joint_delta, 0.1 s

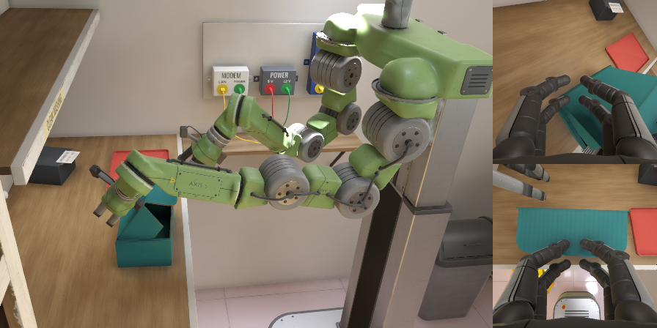R joints -33 -19 82 67 20 -118 154, 547 3 184, 62 1 -78, 1 -100 0, 14, tips 19 -15 147, 18 15 147, -18 14 146, -18 -15 146. L joints 4 28 63 15 70 -105 92, 710 85 167, 32 -58 -75, -59 -74 33, 14, tips 18 15 147, 18 -15 147, -18 -15 146, -18 15 146. Torso joints 689. Base. Camera 577 1055 851, -17 -85 -50, -99 16 5

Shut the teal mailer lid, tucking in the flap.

R501498514488502499500501t500499500i500501501m500500500r500500500 L480580417480519488591501t500501500i500500500m500500500r500500500 T496 B500500500
